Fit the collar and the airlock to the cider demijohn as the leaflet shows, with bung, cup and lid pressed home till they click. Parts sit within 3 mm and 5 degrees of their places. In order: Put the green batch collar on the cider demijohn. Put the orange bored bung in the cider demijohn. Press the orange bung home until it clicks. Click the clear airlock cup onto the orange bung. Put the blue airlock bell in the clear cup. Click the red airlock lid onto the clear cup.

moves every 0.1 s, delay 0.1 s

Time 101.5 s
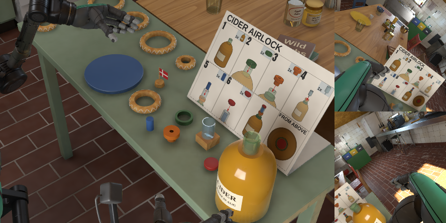C544 R511671369527545585595500470096t515488623i521606624m504606625r487607622l472604602e440728332 L471684519582535455459480411096t515512623i521394624m504394625r487393622l472396602e378735536

hold
Lm500502500
Li498500500m500519499r500511501l500502501
Li496500500m500544485r500542494l502524507
Li495500500m502555462r502563467l506554496
Lm502540457r503550448l507560468
Li498500500m502517470l505537455
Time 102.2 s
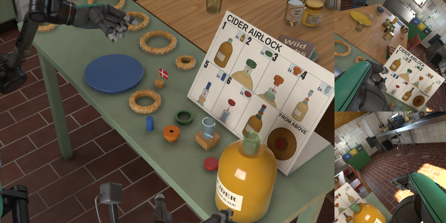C544 R511671369527545585595500470096t515488623i521606624m504606625r487607622l472604602e440728332 L471684519582535455459480411073t515512623i516396624m505453590r489457590l477451597e378735536

Ll501511465
Lm500501494l500500486
Lm500500495r500499495l500499494
L502501500
L510508502502501502500
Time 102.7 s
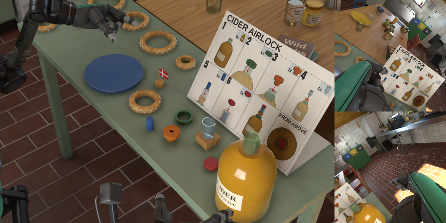C544 R511671369527545585595500470096t515488623i521606624m504606625r487607622l472604602e440728332 L471684519582535455459480411072t515512623i515394624m506457575r490460567l479461560e379735536

L523520505504504504500
L536535507507506507500e505502497
L546551508510507510500e507503496
L550567507513508512500
L547579506516509513500
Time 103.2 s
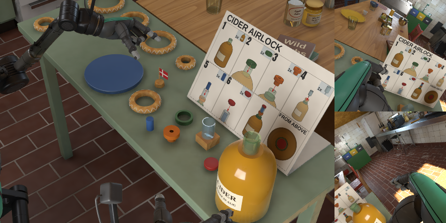C544 R511671369527545585595500470096t515488623i521606624m504606625r487607622l472604602e440728332 L491706522570553452452486414072t515512623i515394624m506457574r490460566l479461560e381735535

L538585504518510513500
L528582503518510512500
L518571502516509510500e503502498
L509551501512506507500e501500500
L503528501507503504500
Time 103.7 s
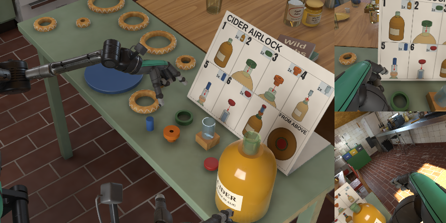C544 R511671369527545585595500470096t515488623i521606624m504606625r487607622l472604602e440729332 L504747524549578462439500421072t515512623i515394624m506457574r490460566l479461560e384736533

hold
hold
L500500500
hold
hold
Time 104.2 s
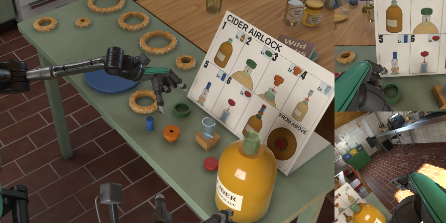C544 R511671369527545585595500470096t515488623i521606624m504606625r487607622l472604602e440729332 L504749524548579463439500421072t515512623i515394624m506457574r490460566l479461560e384736533

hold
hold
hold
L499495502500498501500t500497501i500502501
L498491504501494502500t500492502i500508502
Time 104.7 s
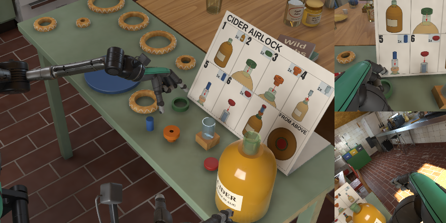C544 R511671369527545585595500470096t515488623i521606624m504606625r487607622l472604602e440729332 L504748525548579463439500420071t515512623i515395624m506457574r490460566l479461560e384736533

L498493503502490503500t500489501i500512501
L499497501502486504500t500494500i500505500
L499498500502484505500t500497500
L498497502503484506500t500499500i500499500
L496494509503484505500t500486501i500514501m500500499r500500499l500500499
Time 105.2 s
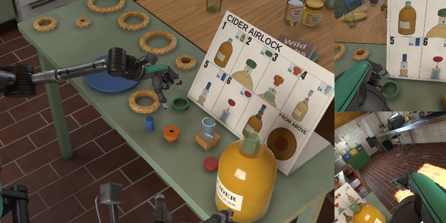C544 R511671369527545585595500470096t515488623i521606624m504606625r487607622l472604602e440729332 L503746527549585480464499407055t515501625i515405626m506457574r490460566l479461560e391737529

L494494514502485505500t500499500i500503500m500499500r499500500l501500500
R499499500 L493498518502489504500t500492500i500507500m500500499r500500499
L494502517501494502500t500504499i500495499m500500501r500500501e498496506
L496503511
hold
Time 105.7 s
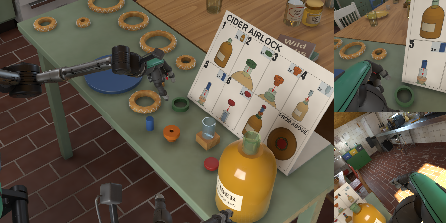C544 R511671369527545585595500470096t515488623i521606624m504606625r487607622l472604602e440729332 L500746535547587488477499403050t515497624i515409625m506457574r490460567l479461560e393736530

hold
L500500500r500500499
L501501500t500499500i500501500
L505508500t500491501i500509501m500500499l500500499
L510516500501500500500t500498500i500502500m500500499l499500500
L514523500t500489500i500510500m500500499r500500499l500500499
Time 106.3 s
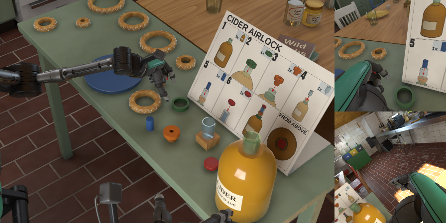C544 R511671369527545585595500470096t515488623i521606624m504606625r487607622l472604602e440728332 L503750535547588489477500403044t515494625i515413626m506456574r490460566l478461559e394736529

L516525500t500502500i500498500m500500501r500500501l500500501
L512521500t500502500m500500501
L508516500
L505513499500500500500
L503511499r500500499
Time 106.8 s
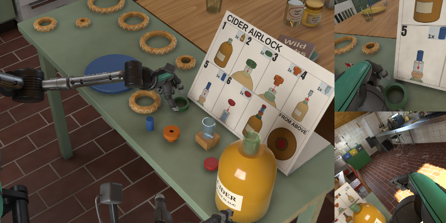C544 R511671369527545585595500470096t515488623i521606624m504606625r487607622l472604602e440728332 L508760535547588489477500403045t515494625i515412626m506456575r490460567l479461560e397738525

L501507500
hold
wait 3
Lt500499500
Lt500493500i500506500
Lt500490500i500510500
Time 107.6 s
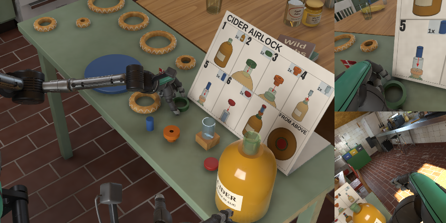C544 R511671369527545585595500470096t515488623i521606624m504606625r487607622l472604602e440728332 L508762535547588489477500403043t515493625i515413626m506456575r490460566l479461560e397739524

Lt500490500i500510500
Lt500499500i500501500l500500499
Lt500493499i500507499m500500498r500500498l500500498
Lt500484498i501515498m500500497r500500497l501500497
Lt501480496i502520496m500500497r500500497
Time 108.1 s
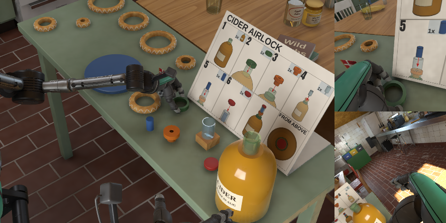C544 R511671369527545585595500470096t515488623i521606624m504606625r487607622l472604602e440729332 L508762535547588489477500403032t515485624i515420626m506456573r490460564l479461558e397739524

L500498499m500500497r500500497l501499497
L502488495t501477496i502523496m500500497r500500497
L505476489t502477496i502522496m500500497r500500497l501500498
L508466480m500500497r500500497l500500498e518491497
L511462472m500500497l500500498
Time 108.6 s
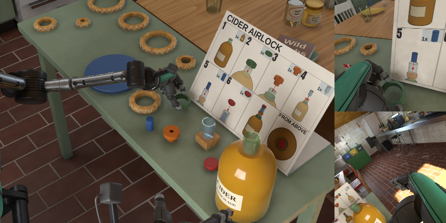C544 R511671369527545585595500470096t515488623i521606624m504606625r487607622l472604602e440728332 L510753530547588489477500403031t515485624i515421625m506456568r490460560l479460554e401737524

L514462466501502500500
L515466463500504501500m500500497r500499498l500499498
L517468460500505500500
L517470459500506500500
L517472458500509500500m500499498r499499499l500499499e525486486
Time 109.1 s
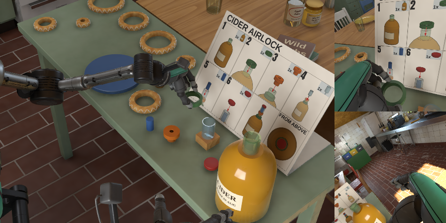C544 R511671369527545585595500470096t515488623i521606624m504606625r487607622l472604602e440728332 L519735510546588486470500405031t515485624i515421625m506456564r490459557l478459552e416731515

L517474458500511500500e523484487
L518476458500514500500e521484487
L518477459500516500500r500498499e518479494
L516478462499518500500e516475502
L516476466499518500500e515474502
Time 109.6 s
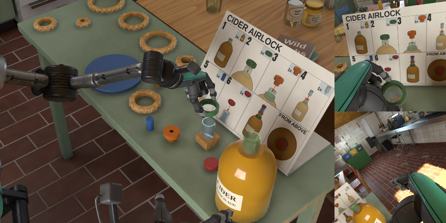C544 R511671369527545585595500470096t515488623i521606624m504606625r487607622l472604602e440728332 L528722487540588475446500416031t515485624i515421625m506455563r490457556l478458551e427720511

L516474466499517500500e517476493
L517470463499516500500e518476484
L517468461500513499500e519475478
L517467461500511499500e518473475
L517469461500509500500e517469473
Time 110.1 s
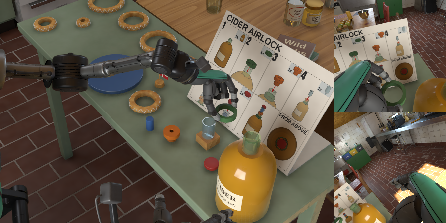C544 R511671369527545585595500470096t515488623i521606624m504606625r487607622l472604602e440728332 L537707466532588465425500433031t515485624i515421625m506455563r490457556l478458551e437706502

L517470460500507500500e515461475
L518475458500504499500e512456476
L518480459499503499500e509456474
L514492468e505469476
L509503479500500499500e502484483
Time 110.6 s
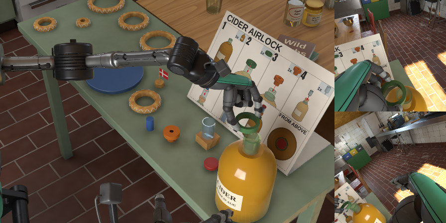C544 R511671369527545585595500470096t515488623i521606624m504606625r487607622l472604602e440729332 L546696444528588462420499440031t515485624i515421625m506455563r490457556l478458551e442685488

L505505490e500494492
hold
L500500500
hold
L500501500
L501503502499500500500
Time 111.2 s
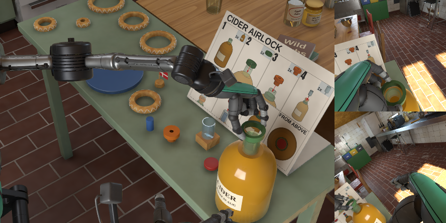C544 R511671369527545585595500470096t515488623i521606624m504606625r487607622l472604602e440728332 L547697442529588462420500440031t515485624i515421625m506455563r490457556l478458551e442684486

L501505503498500500500e500501505
L501506502e500500506
L500505501e500499505
L500504501e500499504
L500503500e499498503
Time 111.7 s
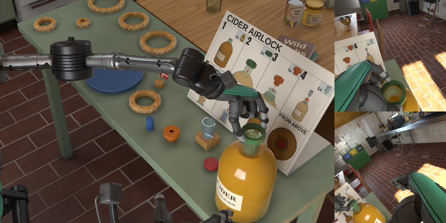C544 R511671369527545585595500470096t515488623i521606624m504606625r487607622l472604602e440728332 L547700443529587460420499440031t515485624i515421625m506455563r490457556l478458551e442684488

L500506500e500499502
L500508500e499501504
L499510501e500503505
L499511500e500503504
L500511500e499502504
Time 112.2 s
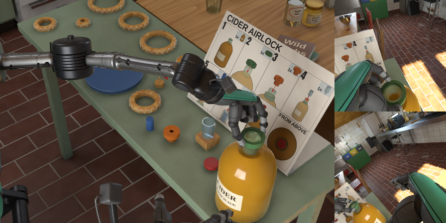C544 R511671369527545585595500470096t515488623i521606624m504606625r487607622l472604602e440728332 L547705443529587460420499440031t515485624i515421625m506455563r490457556l478458551e442685490

L500512500e499502504
L500513500e499502504
L500512500e499502504
hold
L499501500
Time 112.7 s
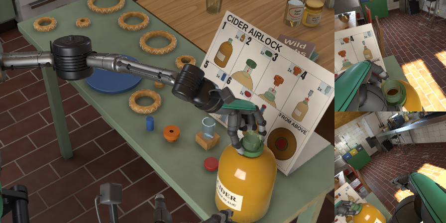C544 R511671369527545585595500470096t515488623i521606624m504606625r487607622l472604602e440729332 L547711443529587460420499440031t515485624i515421625m506455563r490457556l478458551e442686492

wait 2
Lt501483497i502517497
Lt500494500i500506500
Lt500501500i500499500
Lt500501500i500499500
Lt500502500i500498500
Lt500502500i500498500
Lt500505500i500495500m500500502r500501501l500501501
Lt500504500i500497500m500501506r500501502l500500503
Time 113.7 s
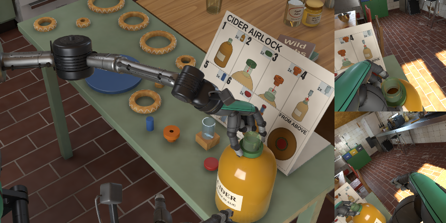C544 R511671369527545585595500470096t515488623i521606624m504606625r487607622l472604602e440729332 L547711443528587460420499440038t515489625i515417626m506455563r490457556l478459551e442686492

Lm500502507r500502506l500501503
Lm500501507r500501504l501502506
Lm500500503r500503504
L500500500m500500504r500502503l500500503
Lm500499504r500501503l500500502
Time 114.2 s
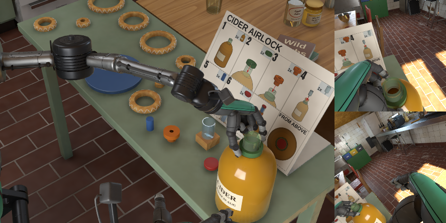C544 R511671369527545585595500470096t515488623i521606624m504606625r487607622l472604602e440729332 L547711443529587460420499440041t516492624i515415626m506457572r490461563l478460558e442686492

Lm500499505
Lm500499505
L500499500t500503500i500497500r500499501
L495491506r500499501
L490484514r500499501e496492521
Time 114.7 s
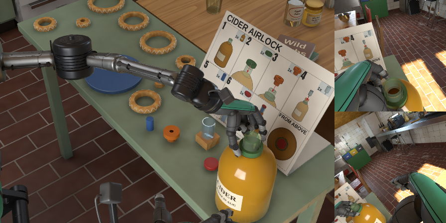C544 R511671369527545585595500470096t515488623i521606624m504606625r487607622l472604602e440729332 L546709445529587460420499440045t515494625i515413626m506456577r490460565l478461559e442685494

L482481525m500500498r500500501e492493535
L475484534r500500501e487498545
L471495539m500500498
L470508539499500500500
L470519537
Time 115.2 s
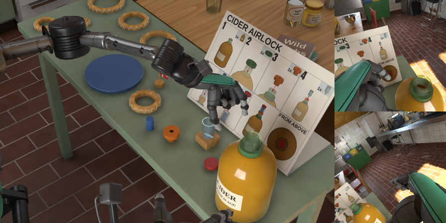C544 R511671369527545585595500470096t515488623i521606624m504606625r487607622l472604602e440729332 L534705461530587460420500439046t516495625i515412626m506456575r490460566l478461559e434686516

L471525536499501500500
L472529534498501499500e469517539
L473532533496500498500
L472530534496500498500
L471526536496501497500
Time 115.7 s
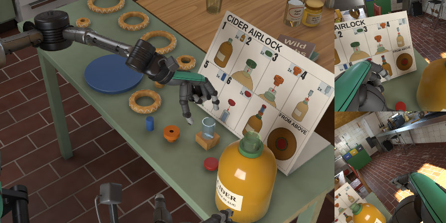C544 R511671369527545585595500470096t515488623i521606624m504606625r487607622l472604602e440729332 L519720480533584457420500439046t516495625i515412626m506456575r490460566l478461559e417697537

L470521537496501497500
L469520538497500498500
L470521537498500499500e455500522
L471524535e457497518
L474530531499501500500e462499513
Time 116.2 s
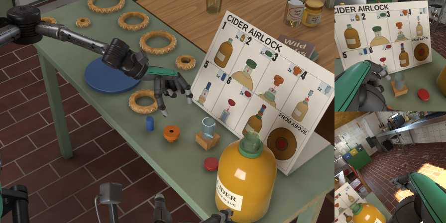C544 R511671369527545585595500470096t515488623i521606624m504606625r487607622l472604602e440728332 L502733501536580453420501440046t516495625i515412626m506456575r490460566l478461559e392700551

L479534525
L487532516
L494525507
L498514502
hold
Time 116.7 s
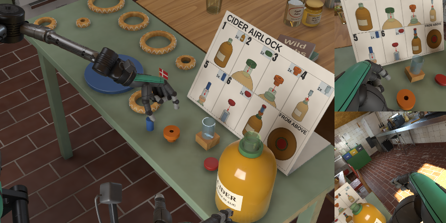C544 R511671369527545585595500470096t515488623i521606624m504606625r487607622l472604602e440729332 L497746507536580452420500440046t516495625i515412626m506456575r490460566l478461559e383702553

L500500500
hold
L500501498t500498500i500502500
L505507491t500497500i500503500m500500499
L509515485t500491500i500509500m500500497r500500498l501500499
L510518484500499500500t500497500i500502500m500501500r499500500l501500500
L509517487t500493500i500507500m500501500r500500499
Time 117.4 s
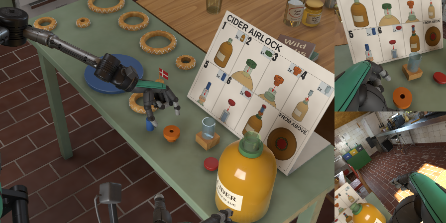C544 R511671369527545585595500470096t515488623i521606624m504606625r487607622l472604602e440729332 L500751502536580452420500440036t516489625i515419626m506456573r490460565l479461559e388706550

L506516491t500502500i500497500m500500501r500500501l500500501
L503514494
L501508497
hold
hold
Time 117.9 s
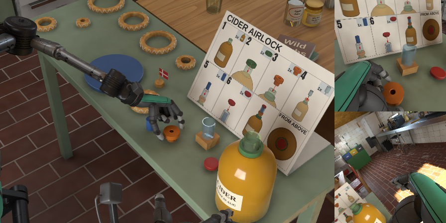C544 R511671369527545585595500470096t515488623i521606624m504606625r487607622l472604602e440729332 L502757499536580452420500440039t516490625i515416626m506456574r490460566l479461560e390709548

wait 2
Lt500497500i500502500
Lt500492500i500508500
Lt500489500i500512500
Lt500496500i500504500
Lt500490498i501509498m500500497r500500497l500500498
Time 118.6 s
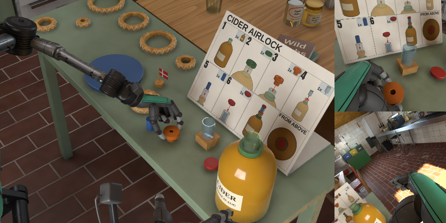C544 R511671369527545585595500470096t515488623i521606624m504606625r487607622l472604602e440729332 L502757499536580452420500439028t516483625i515423626m506456574r490460566l479461560e390709548

Lt501484497i502515497l501500497
L500498500t501483497i502516497m500500497r500500497
L502487498t501481496i501518496m500500497r500500497l501499497e503493501
L505474495i501518496m500500497r500500497e507489501
L510462488i501518496m500500497r500500497l500500498
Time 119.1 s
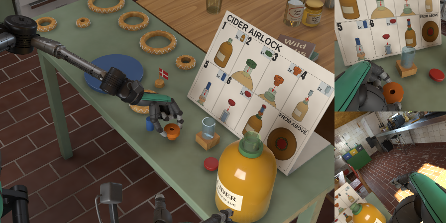C544 R511671369527545585595500470096t515488623i521606624m504606625r487607622l472604602e440728332 L503752498536580452420500439023t515479624i515426625m506456569r490460561l479460555e392707549

L516457481m500500497r500500497l500500498
L521457475
L524460471m500500497r500499498l500499498
L526463468e538490482
L527465467e538488479
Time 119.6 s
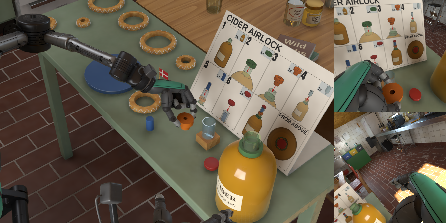C544 R511671369527545585595500470096t515488623i521606624m504606625r487607622l472604602e440729332 L515728483536580452420500440022t515479624i515427625m506456564r490459558l479459552e408703542

L526464469m500499498r500499499l500499499e536487477
L524461471e533485476
L522458473e530482475
L521456474r499499499e528479474
L522457474e526478472
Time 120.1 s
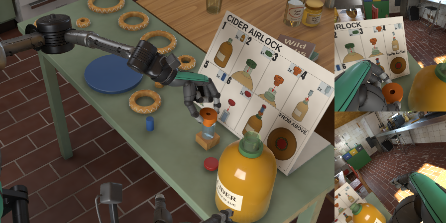C544 R511671369527545585595500470096t515488623i521606624m504606625r487607622l472604602e440728332 L527709469536580452420500440023t515479624i515427625m506455563r490458557l478458551e425694529

L523461473e525478468
L525465469500499499500e524478463
L526472467
L523485471
L518495478
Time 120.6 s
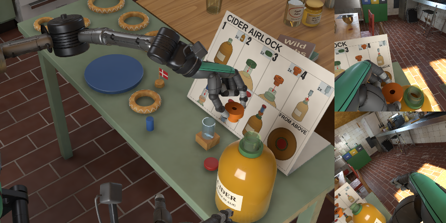C544 R511671369527545585595500470096t515488623i521606624m504606625r487607622l472604602e440728332 L540693453535580452420499440023t515479624i515427625m506455563r490458556l478458551e437683509

L510500488
hold
hold
hold
L504500495
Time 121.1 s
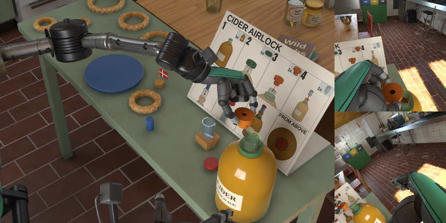C544 R511671369527545585595500470096t515488623i521606624m504606625r487607622l472604602e440728332 L542693450536580452420500440023t515479624i515427625m506455563r490458556l478458551e439683505

L508501489
L509502485
L509503485501500499500
L507503489
L504504494
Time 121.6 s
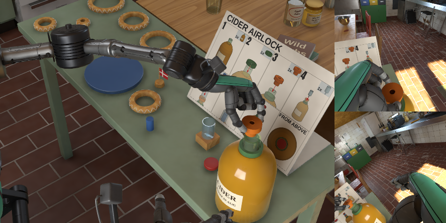C544 R511671369527545585595500470096t515488623i521606624m504606625r487607622l472604602e440728332 L547695443536580453420501440023t515479624i515427625m506455563r490458556l478458551e441682497

L502504498
L500505500
L499507500
L499508500
L500506501
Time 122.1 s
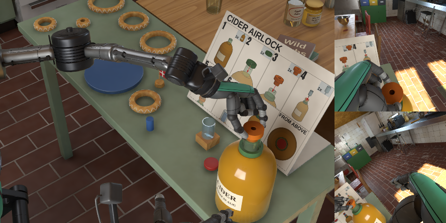C544 R511671369527545585595500470096t515488623i521606624m504606625r487607622l472604602e440728332 L547698442537580452420501440025t515481624i515425625m506455563r490458556l478458551e441684497

hold
L500503500500500501500
hold
L500503500
L500507500
L500512500
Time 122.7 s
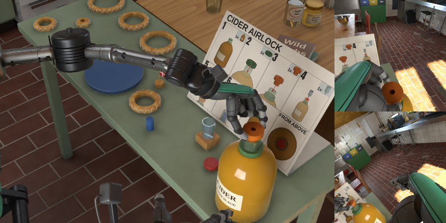C544 R511671369527545585595500470096t515488623i521606624m504606625r487607622l472604602e440728332 L547699442537580452420501440026t516481624i515425625m506455563r490458556l478458551e441684497

L500514500t499481496r500499499e500503503
L500511500
L500505500
L501501500t498486498i502515498
L501500499t499495500i500505500
